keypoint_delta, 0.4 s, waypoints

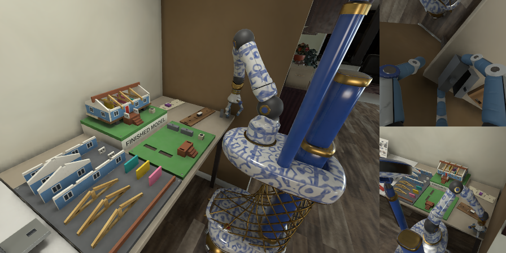R 339 528 1113, 0 100 0, -94 0 33, 78, tips 0 -44 146, 44 21 146, -43 20 146. Base. Camera 558, 3 51 86, 100 -7 0

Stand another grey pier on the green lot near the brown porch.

R401435396491500531510500460t500499500i490498499m511498499 B500500500
